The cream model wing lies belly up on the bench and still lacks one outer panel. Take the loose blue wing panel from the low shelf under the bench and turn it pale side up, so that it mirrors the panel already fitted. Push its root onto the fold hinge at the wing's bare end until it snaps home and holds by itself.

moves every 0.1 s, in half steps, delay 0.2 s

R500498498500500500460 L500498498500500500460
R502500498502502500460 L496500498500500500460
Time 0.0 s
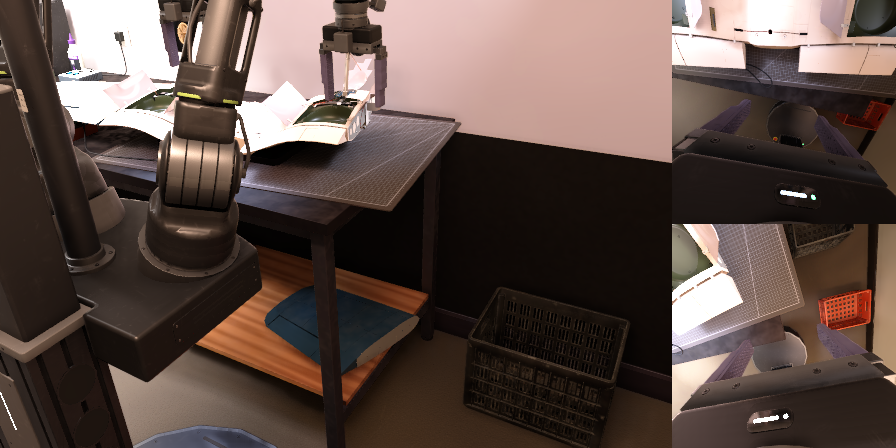C529 R506591554500600500584500446110e465512480 L415579595500600500585500447110e368507525

R506504499506504501460 L492502497500500500460
R512508501515510504460 L485506496502500500460
R520512502521514506466 L479508496504500498460
R528514501527518507500 L471512495504500498460
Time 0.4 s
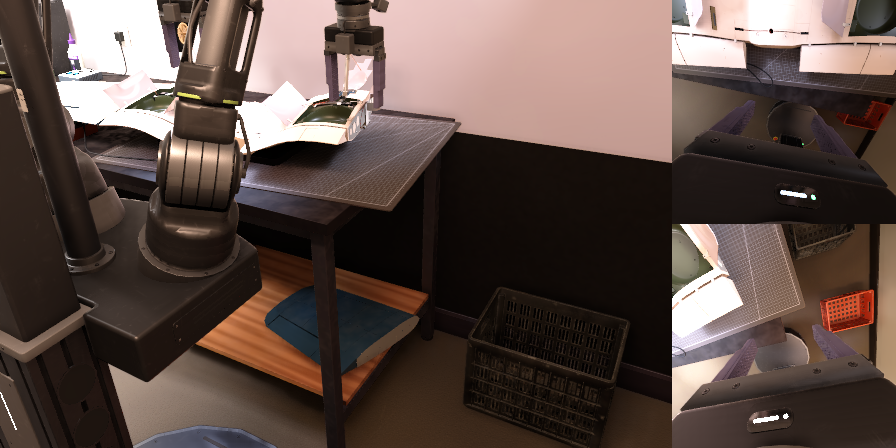C529 R507593554499600506582504443087e467511478 L414580595500600501585500447088e366506525

R532516502531522508500 L461516494504500498460
R537518504533524508500 L457518495504500498460
R539516504535524508500 L455518495504500498460
R539516504535524508500 L453518495504498498460
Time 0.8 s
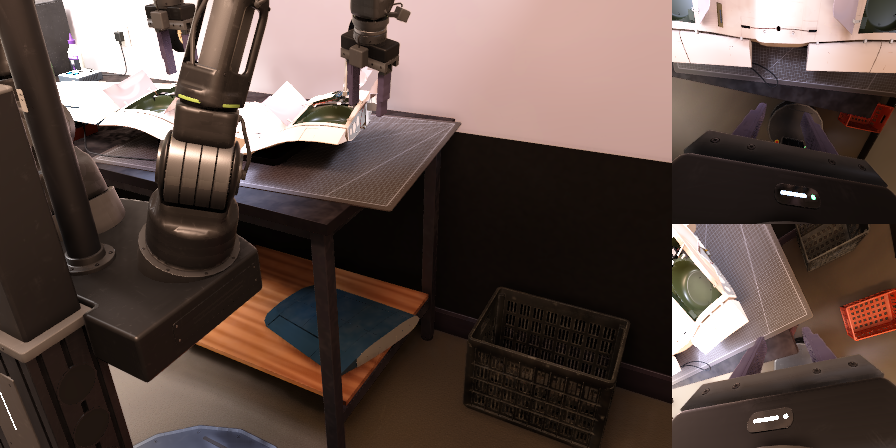C529 R515597555495596528571523434062e471510469 L406584595502600503584500446052e355506524

R537514504535524508500 L455516495504500498460
R537514504533524508500 L455516495504500498466
R539514504533524508500 L455516495506500497500
R539512504535524508500 L453514495506500497500
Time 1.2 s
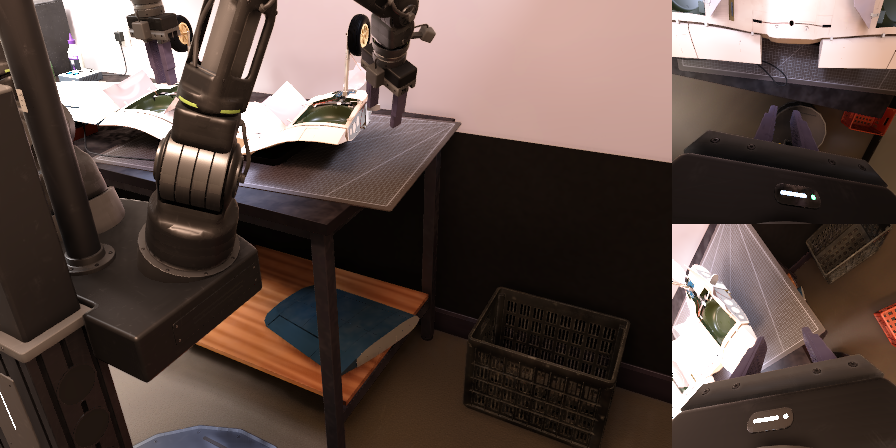C529 R523600557497585553556545431062e476510460 L396588594504600506585500447016e340509524

R538512502535524508500 L453512495
R540510501533522508500 L455512495504500500500
R540512501533522508500 L455512495506498497500e443530492
R538512502535524508500 L453510495e445532490
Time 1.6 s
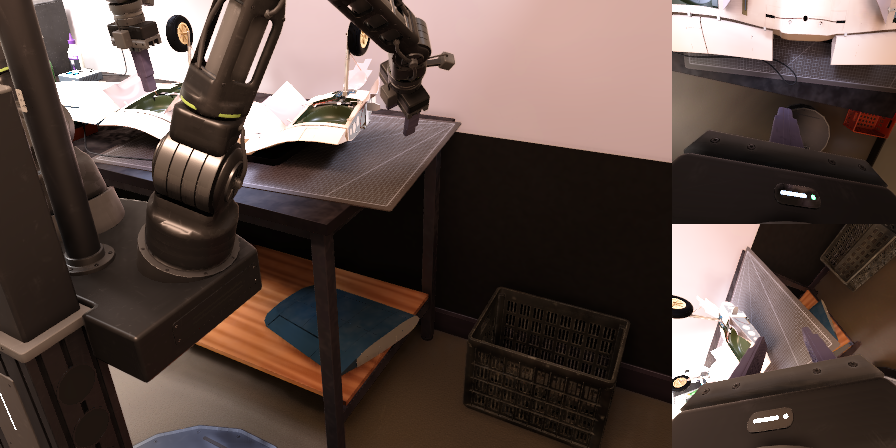C529 R533604557504569573540565436062e480511457 L386591594506599510585500447000e327515523

R540510501535524508500 L453510495504500498500e458524483
R542508499535524508500 L455510495504500498500e469514473
R544508499535526508500 L455510495504500498500e471514471
R544508499535526508500 L455510495504500498500
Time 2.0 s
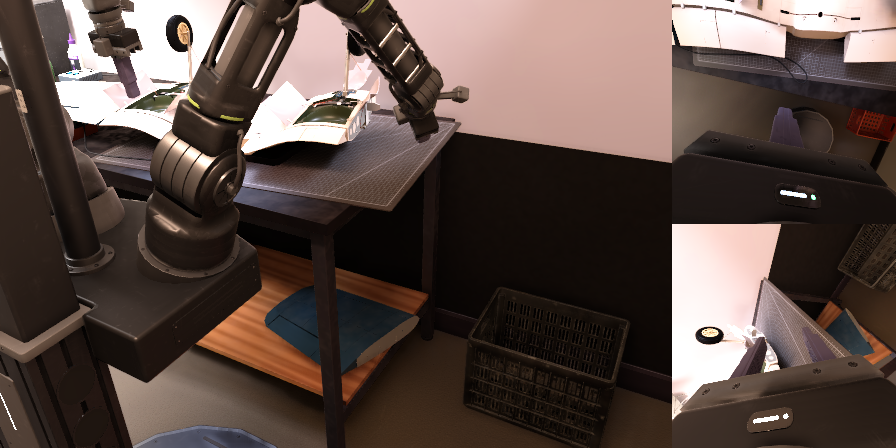C529 R542607558514549586525583449062e486515458 L376594593509599513585500447000e316520519

R544508499535524506500 L455510495504500500500
R544508497535524506500 L453508495506500499500e480510466
R546510495535526508500 L455508495506500497500e484508464
R548512495533526508500 L455508495504498498500e480516470
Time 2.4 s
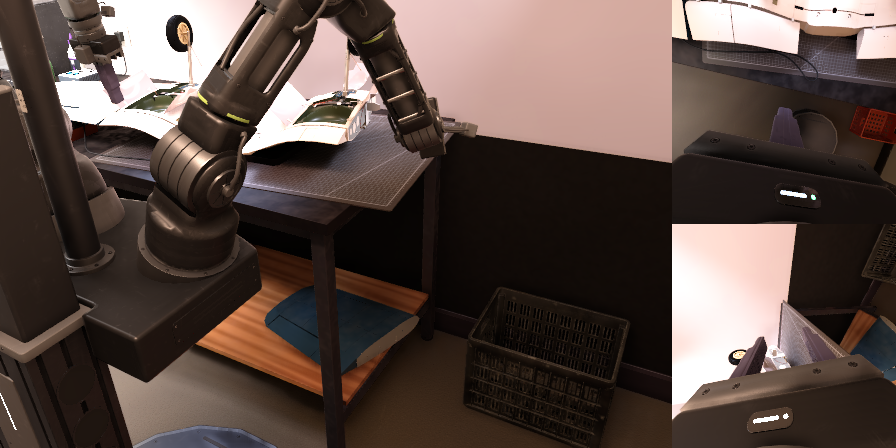C529 R551609558529526592512594469062e494522465 L366596593510598517585500447000e310524512

R550512494533524508500 L457508497504498498500
R550514494529520507500 L462506498504500498500
R550518494523516505500 L469506495
R544516495517512504500 L477504497502500500500
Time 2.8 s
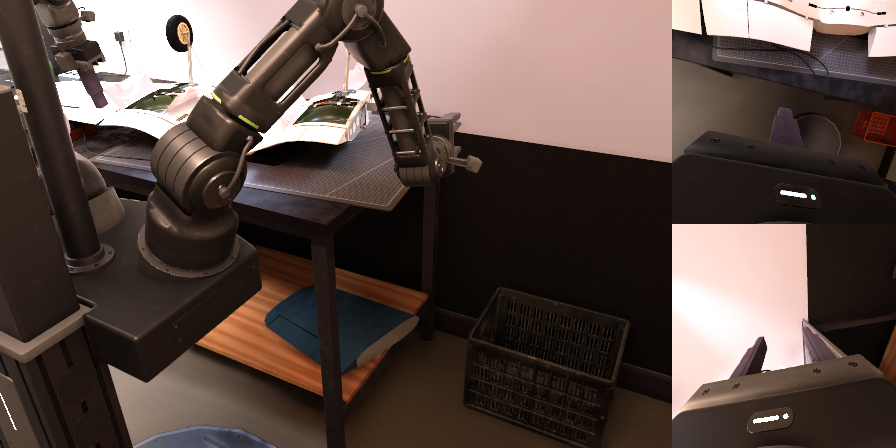C529 R563612557544507590502600492062e503533472 L357598592512597520585500448000e305528506

R532514494510508503500e522532499 L486502498
R518508496e515518492 L492500497
hold
hold
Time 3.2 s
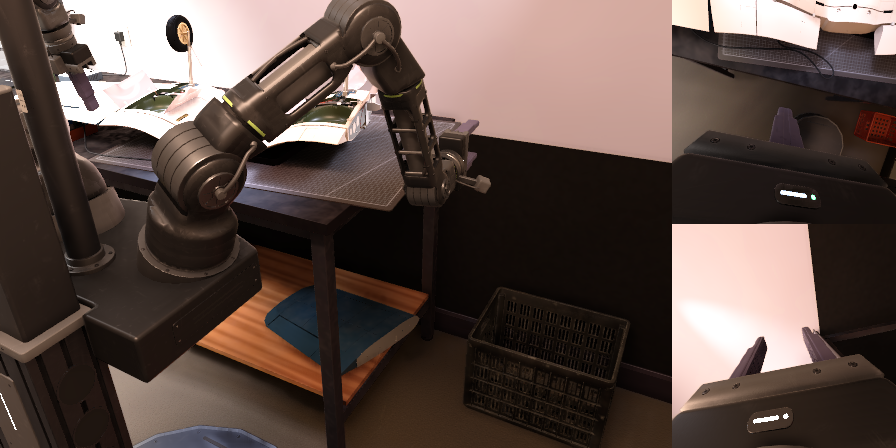C529 R570616556549500587500600500062e507540474 L353599592513597521585500448000e304530504

hold
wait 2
R500496496 L500498496
hold
hold
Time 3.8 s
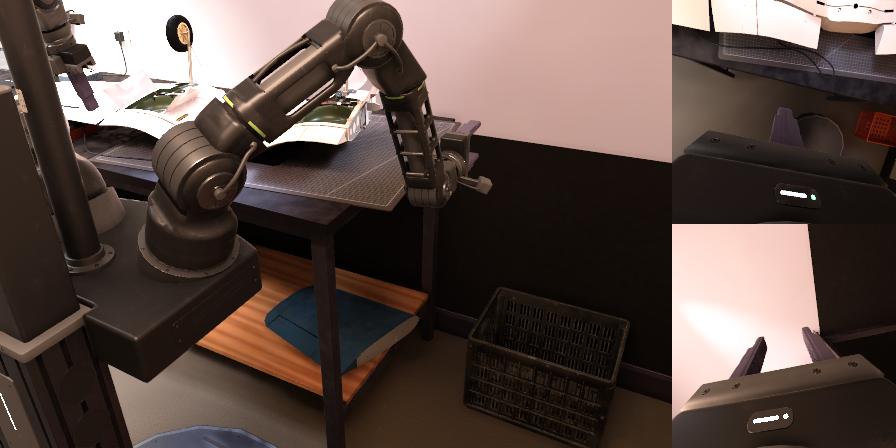C529 R570616556549500587500600500062e507540473 L353599592513597521585500448000e304530504

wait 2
R500502498 L498504498
R498512498e500514500 L498512498e498514500
R498520498e500524498 L500520498e498526500
R500528498e500530498 L500526500e500534500
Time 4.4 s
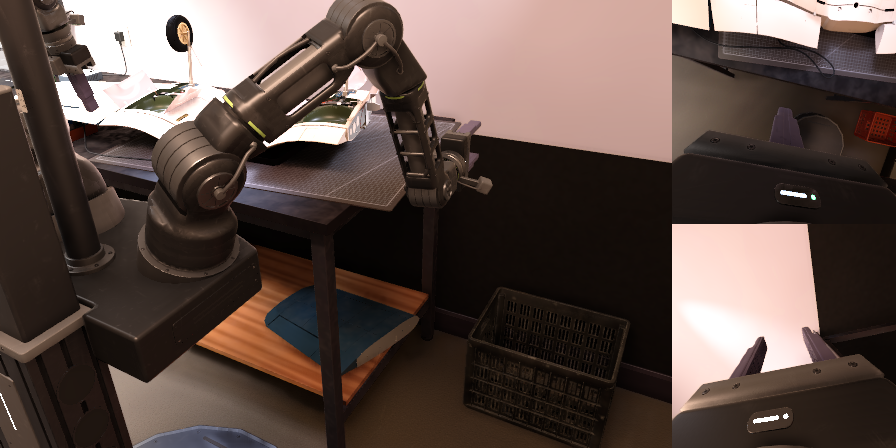C529 R570617556549500587500600500062e508541473 L353601592513597521585500448000e303531504

R500534498e500536500 L500534500e500538500
R500542498e502544502 L500544498e500540500
R500548498e504548504 L500550498e500540500
R500546498e502546504 L498546498e500540500
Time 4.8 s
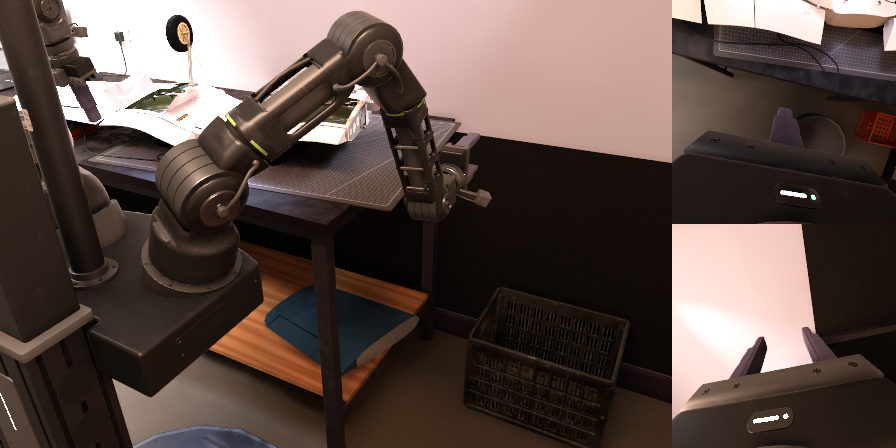C529 R570625556549500587500600500062e508549473 L353609592513597521585500448000e303539504

R498542498e502544502 L498542498e500540498
R498538498e500542500 L498540498e500540498
R500538498e500540500 L500538498e500540500
R500536500e500538500 L500536498e500540500
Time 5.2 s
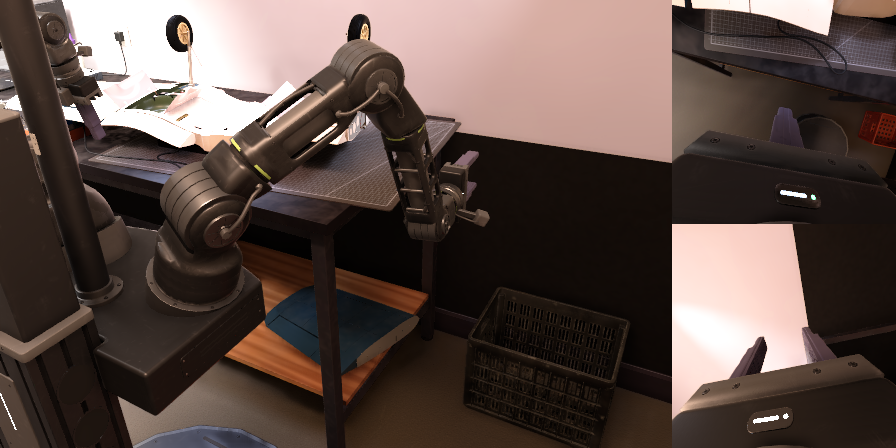C529 R570636556549500587500600500062e508559474 L353619592513597521585500448000e303548504

R500536500e500540500 L500536498e500540500
R500536498e500538498 L500536498e500540500
R498538498e500540500 L498540498e500540500
R498538498e500540500 L498538498e500540500
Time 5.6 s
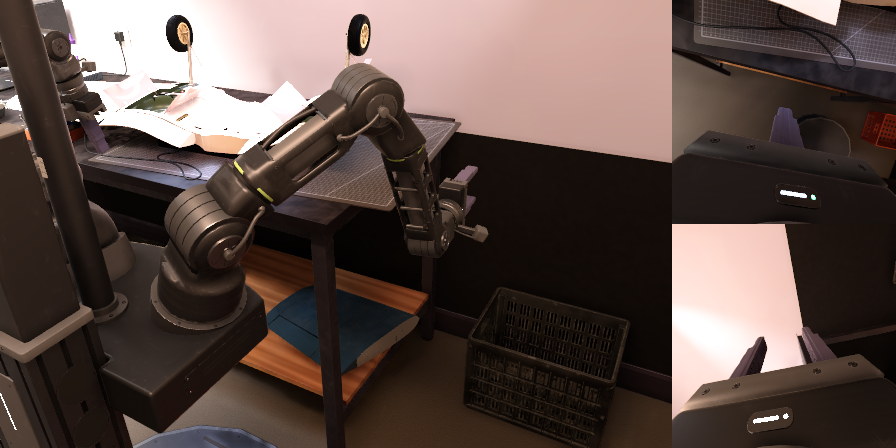C529 R570644556549500587500600500062e508568474 L353628592513597521585500448000e303557504

R500536498e500538500 L500536498e500540500
R500538498e500540500 L500538498e500538500
R500538498e500540500 L500540498e500540500
R500540498e500542500 L500540498e500540500
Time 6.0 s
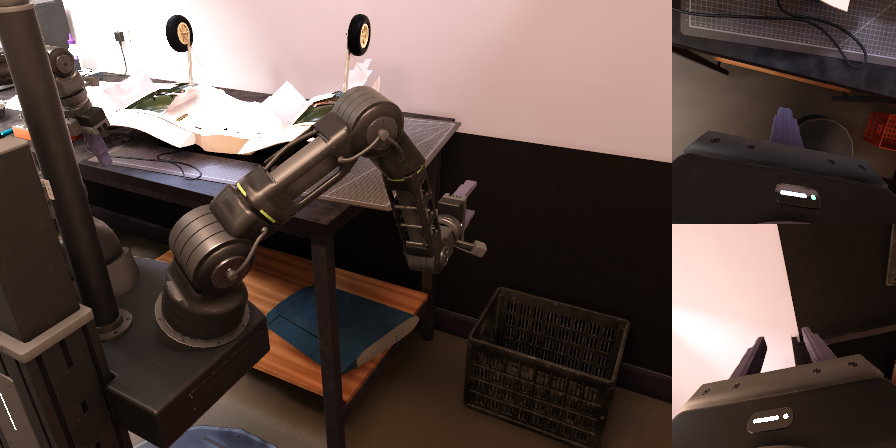C529 R570653556549500587500600500062e508577474 L353637592513597521585500448000e303566504

R498536498e500540500 L500538498e500540500
R498536498e500540500 L498538498e500540500
R500536500e500538500 L498536498e500540500
R500538500e500540500 L500536498e500540500
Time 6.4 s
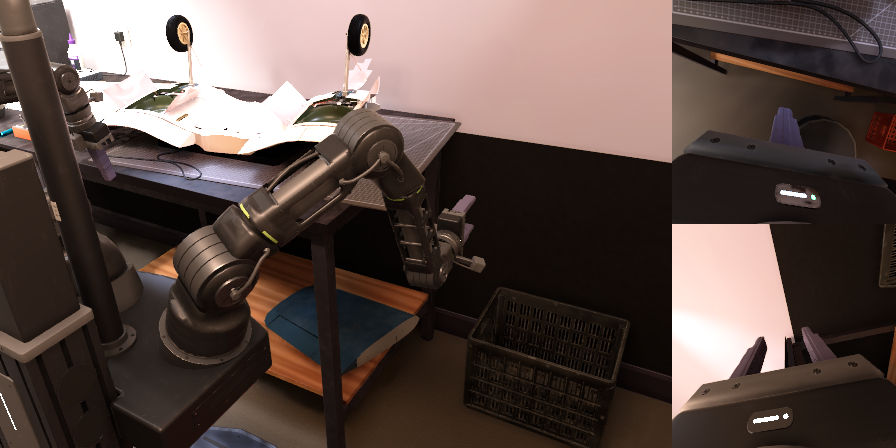C529 R570662556549500587500600500062e508586474 L353646592513597521585500448000e303575504

R500540498e500542500 L500540500e500540500
R500538498e500540500 L500540500e500540500
R500536498e500538500 L500538498e500540500
R498536498e500538500 L498536498e500540498
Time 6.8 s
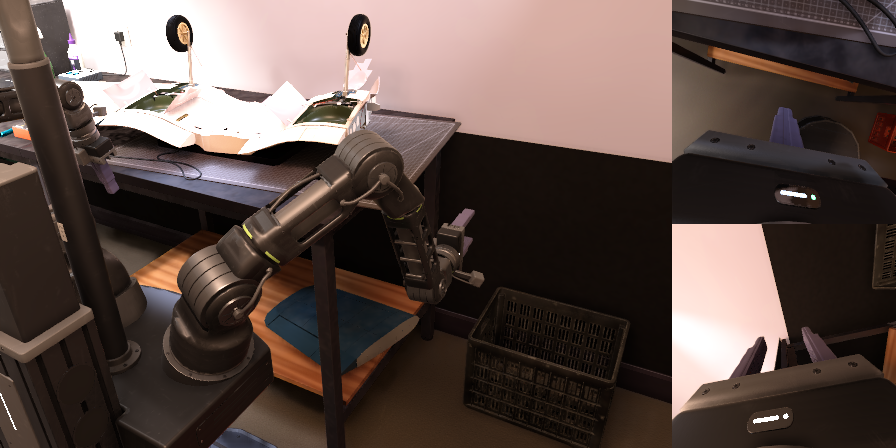C529 R570671556549500587500600500062e508595474 L353655592513597521585500448000e303584504

R498538498e500540500 L498536498e500540500
R500536500e500540500 L500538498e500540500
R500536500e500538500 L500536498e500540500
R500532498e498534498 L500532498e500540500
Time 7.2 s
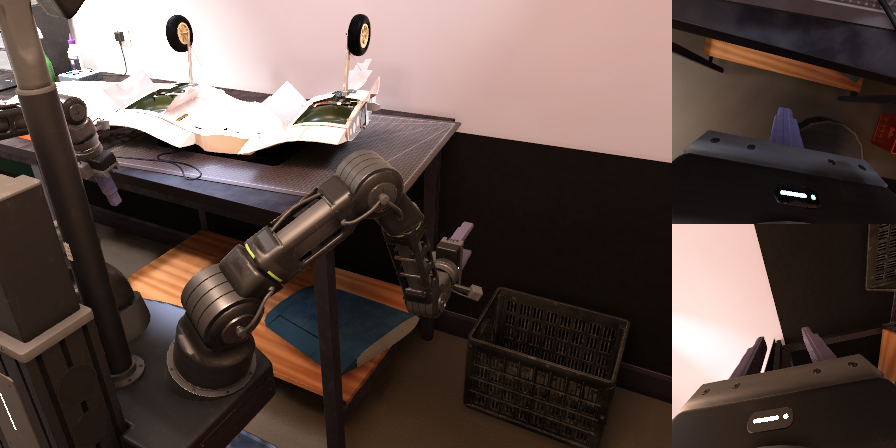C529 R570680556549500587500600500062e508604474 L353663592513597521585500448000e303593504

R500524498e496528496 L500524500e500536500
R500514498e498518496 L500514500e500524500
R498506498 L500506498
hold
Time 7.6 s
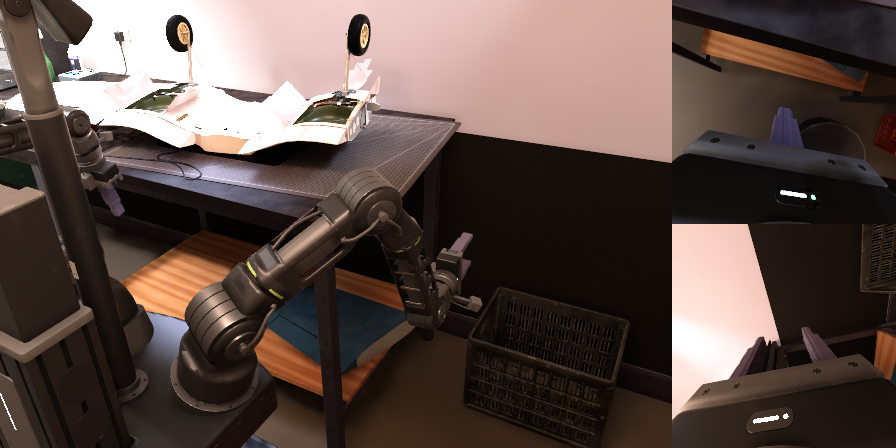C529 R570686556549500587500600500062e507610473 L353669592513597521585500448000e303600504

hold
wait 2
R500502498 L498502498
R500508498e500512500 L498510498e500510500
R500518500e500520500 L500518498e500522500
